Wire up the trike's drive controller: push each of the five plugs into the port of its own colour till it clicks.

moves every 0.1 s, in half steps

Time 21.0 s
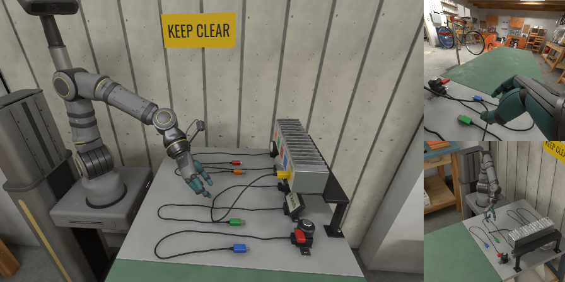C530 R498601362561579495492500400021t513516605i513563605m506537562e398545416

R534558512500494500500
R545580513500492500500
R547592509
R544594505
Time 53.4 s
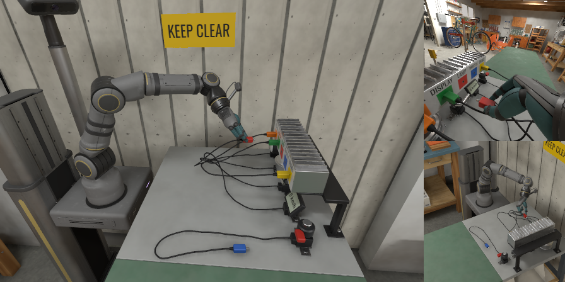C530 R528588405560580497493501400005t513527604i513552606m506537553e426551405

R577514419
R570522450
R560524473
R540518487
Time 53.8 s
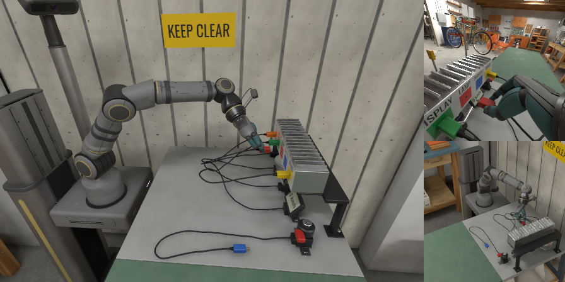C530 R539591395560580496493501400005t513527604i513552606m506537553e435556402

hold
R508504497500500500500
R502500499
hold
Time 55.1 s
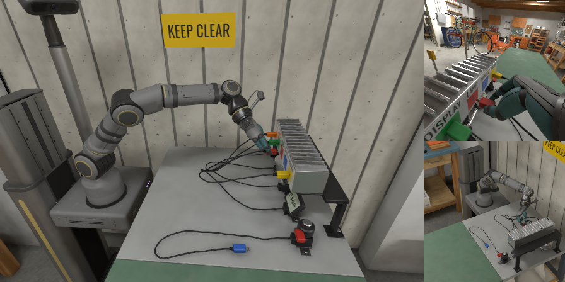C530 R543592395560580495492500400005t513527604i513552606m506537553e439560403

R513500500498502484500
R507502500496502468500
R503504500496502455500
R502506499497502450500
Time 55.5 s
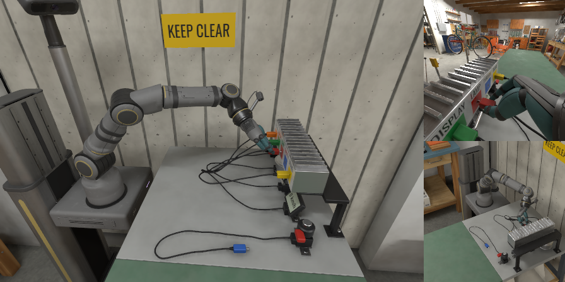C530 R545592395567574494491500400005t512527604i513552606m506537553e438558403

R503508500496502448500
R501508502495502451500t504514496m500501499
R501506502498500464500
hold
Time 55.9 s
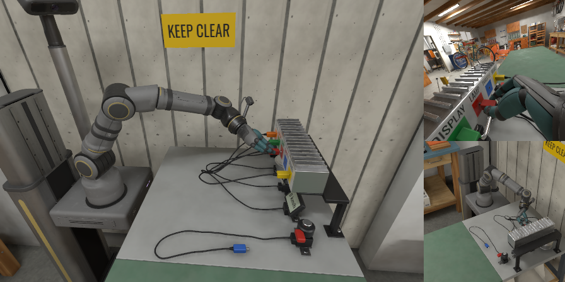C530 R545592395585552491490500401005t512527604i513552606m506538553e433555404

hold
hold
hold
hold
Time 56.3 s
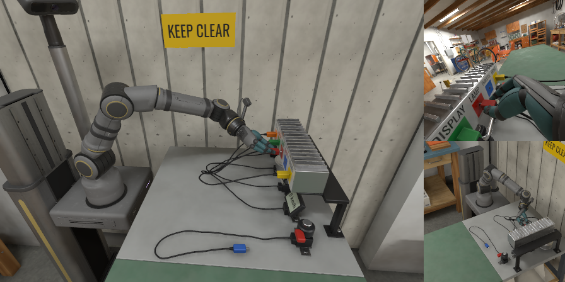C530 R545592395587548491490500401005t512527605i513552606m506538553e433555404

hold
hold
hold
Rt503518494i503481493
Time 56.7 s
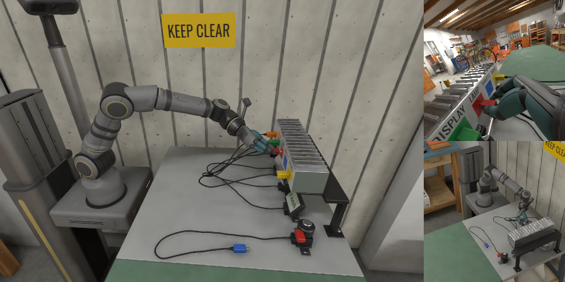C530 R545592395587548491490500401005t513527605i513552606m506538553e433555404

Rt505527488i506472486m500499501
Rt505532484i507468482
Rt505533484i507468482
hold
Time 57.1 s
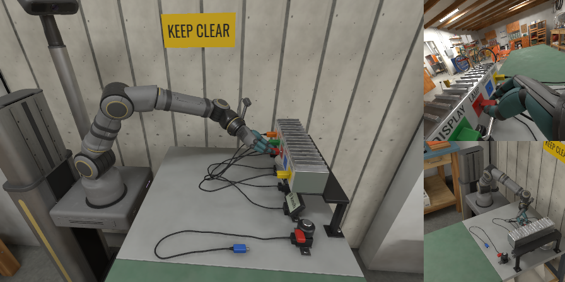C530 R545592395587548491490500401004t513527604i513551606m506537553e433555404

Rm500501499
hold
hold
hold
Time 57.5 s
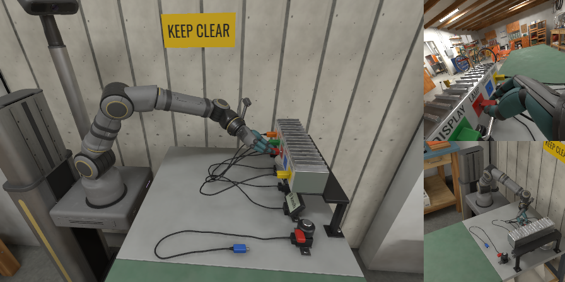C530 R545592395587548491490500400004t512527605i513551606m506538552e433555404

hold
R504502499
R507502500500502500500
R510502500
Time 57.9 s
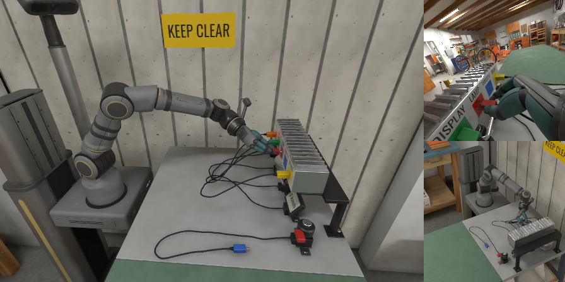C530 R545592395587548491490500401005t512527605i513551606m506538552e433555404

R513502500500504500500
R517502500500506500500
R520502500500506500500
R520502500500506500500
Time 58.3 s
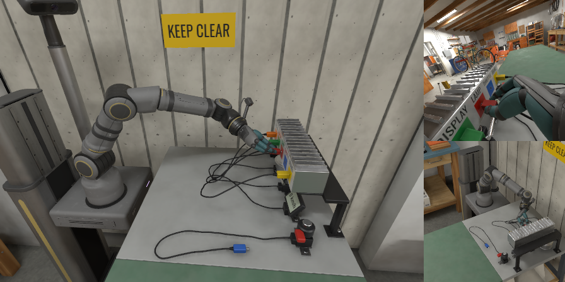C530 R546592395587548489487500401004t511528604i513551606m506538552e435556404

R522504499500506500500t508532484
R523504500500506500500
R524506499
hold
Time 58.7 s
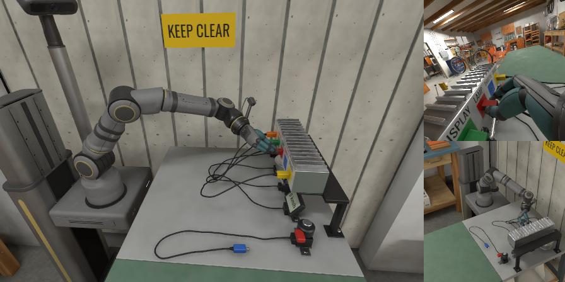C530 R548592395587548486484500401004t510528604i513552606m506538552e437558405

hold
Rt507531484
hold
hold
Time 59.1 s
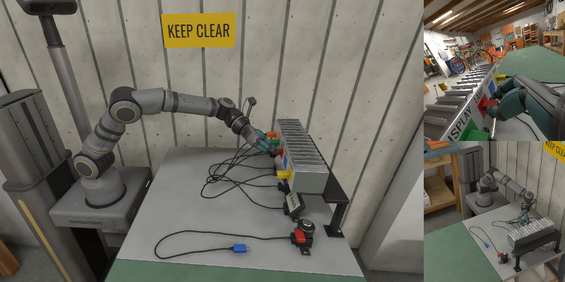C530 R548592395587548485483500401003t508529604i513552606m506538552e438558405

hold
R506504498500494500500
R498504497500490500500e482488486
R492504496498488501500
R492502496498488501500
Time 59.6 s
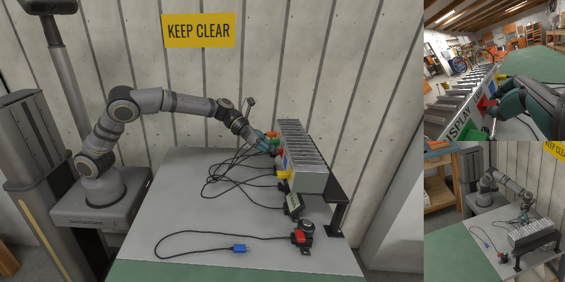C530 R548592395587548488487500401004t509528604i513552606m506538552e436557404

R493502498
R496502498501496502500
hold
R497500500
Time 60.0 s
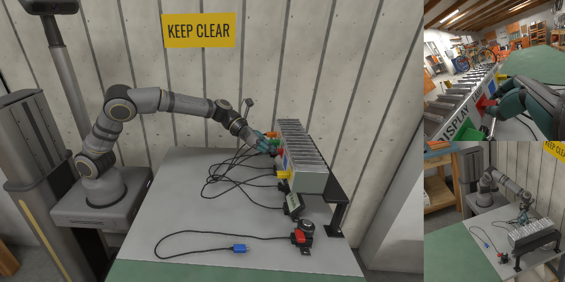C530 R547592395587548491490500401004t510528604i513552606m506538552e434556403

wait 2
R502500499t502517494i503482493
R503500498t499500500i500499500
R502500499t500499500i500501500
Rt500499500i499502500
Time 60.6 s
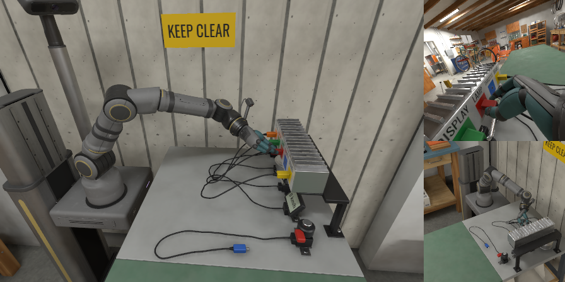C530 R547592395587548491490500401007t509526604i513553606m506538552e435556403

R500498500t501499500i500502500
R497494500t501498500i500502500
R484480499500498503500t502491499i500507499m500499504
R468468497501498504500t502490500i500509499m500499505
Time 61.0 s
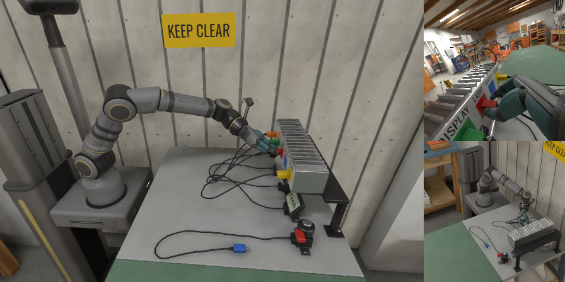C530 R547592395587549491490500400011t510523604i513557606m506538553e434556403

R440464477500498510500t502493500i500506499
R419468453501498514500m499500505
R408490421500498517500m499500505
R407512400502498519500
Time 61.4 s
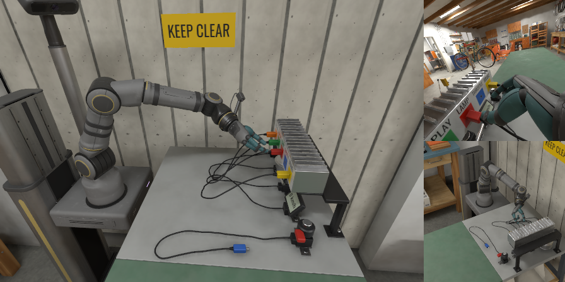C530 R536587390584554493492500400021t512516604i513562605m505537560e423550403

R410530385502498519500
R413538378502498519500
R413540375502498519500
R414540377502496519500m500499501
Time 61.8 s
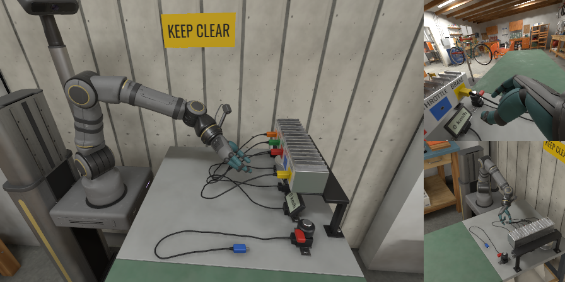C530 R523592372578562494493500400021t512516604i513563605m505537562e410546406

R414540377502496519500
R416544378502496519500
R422554381502498519500
R432570386502498519500
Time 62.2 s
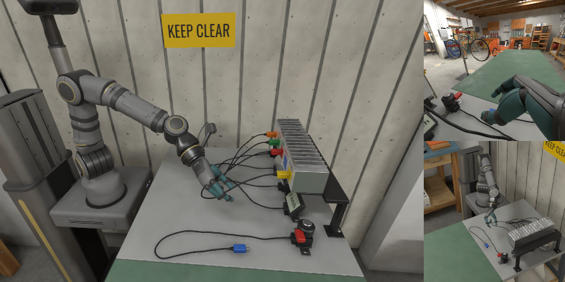C530 R509599353572569497495500400020t512516604i513563605m505536563e405545407

R458590404502498519500
R483606428500498517500
R503600455501498514500
R513580478500498510500
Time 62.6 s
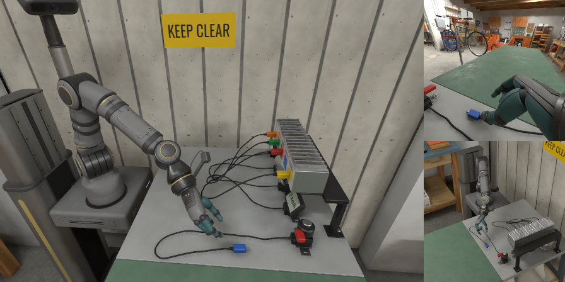C530 R504614340565576498496500400020t512516604i513563605m505536563e410546400

R512550493500498507500
R509526498
hold
hold
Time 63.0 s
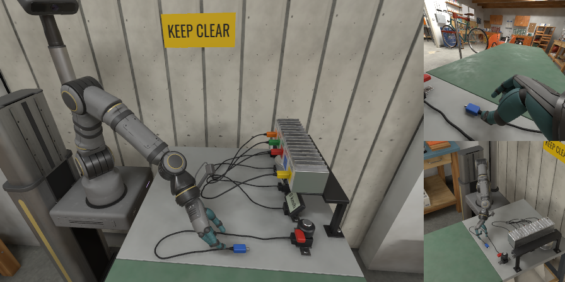C530 R506620339563578498497500400020t512516604i513563605m505536563e413548397

hold
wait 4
R510508500t501501500
R521518502t501505500i500496500m500500499
R534532502t500502500i499499500m500501500
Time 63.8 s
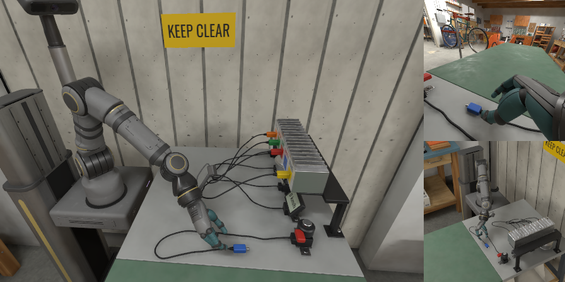C530 R507622340563578499497500400017t513518604i513561605m505536562e415548396

R540538503500498500500t500502500i500498500
R536538501t500506499i500494499m500500499
R530534500t500504500i500496500m500500501
R524530499
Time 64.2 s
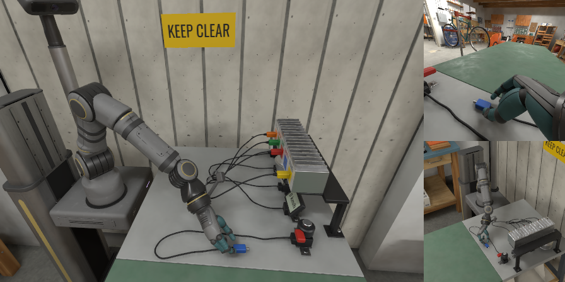C530 R513628340563578499498500400011t513523604i513557605m505536562e420551392

R519524498t500502501i500498501m500500501
R513516500t500503500i500497500
Rt500504500i500496500
R503504500t500505500i500495500
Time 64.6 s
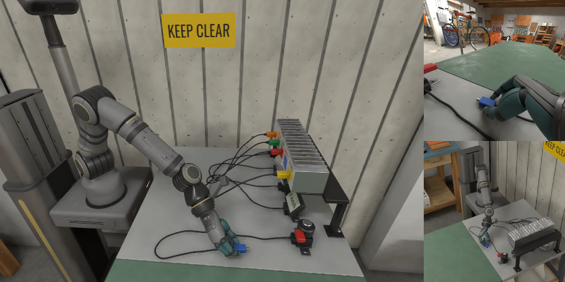C530 R515630340563578499498500400007t513525604i513555605m505536563e423552391

hold
Rt500501499i500498499
Rt500506498i501494498m500500498
R501500502t501511496i502489496m500500497
R502492516t501513496i502488496
R503482538500502500500m500500497
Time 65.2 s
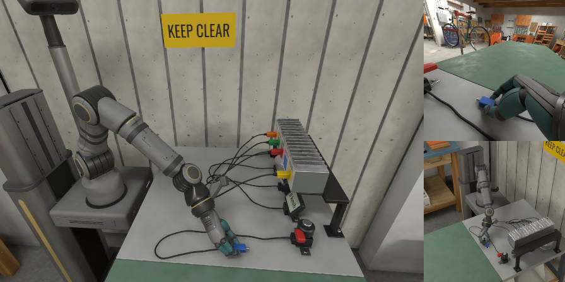C530 R515631340563578499498500400005t513527604i513553605m505537560e423552391

R506468568m500500497
R508456594500504500500
R511440612499504498500m500500497
R511428617
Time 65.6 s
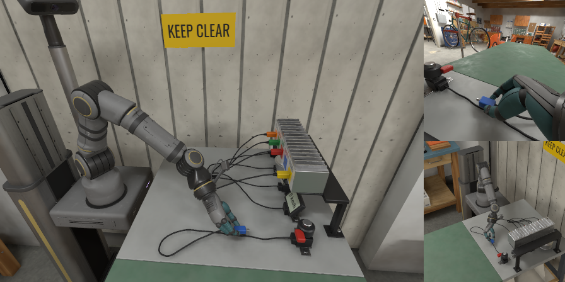C530 R516625352563577498497500400005t513527604i513553605m505537557e420550396

R509414611500504500500
R508402604500504500500m500500498
R509392598500504500500
R509388596500504500500
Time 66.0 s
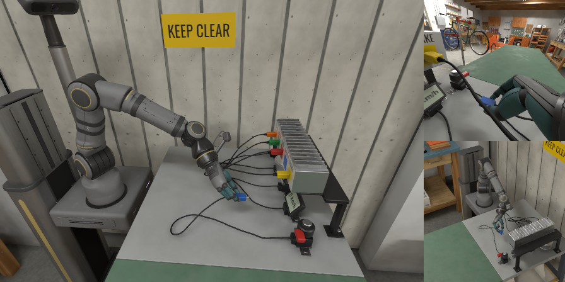C530 R517610369564577496494499400005t513527604i513553605m505537555e414547403

R517386592500504500500m500501498
R530392583501504502500
R557412555500504500500
R584438525500504500500
